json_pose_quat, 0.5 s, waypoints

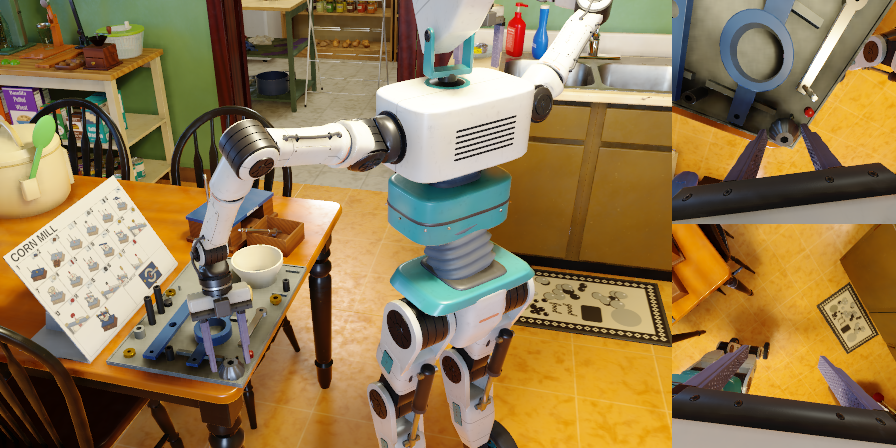R 364 -355 1215, 0 0 -100, 0 -100 0, 128. L 44 587 794, -24 4 -97, -18 -98 0, 62. Base. Camera -1011 911 1732, 76 -43 -49, -51 -86 -3
{"right": {"position": [0.364, -0.355, 1.215], "rotation": [0.000, -1.000, 0.000, 0.000], "gripper": 0.128}, "left": {"position": [0.044, 0.587, 0.794], "rotation": [0.009, -0.989, 0.089, 0.121], "gripper": 0.062}, "base": [0.000, 0.000, 0.000]}

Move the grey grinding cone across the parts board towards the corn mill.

{"left": {"position": [0.043, 0.588, 0.783], "rotation": [0.010, -0.989, 0.088, 0.121], "gripper": 0.022}}
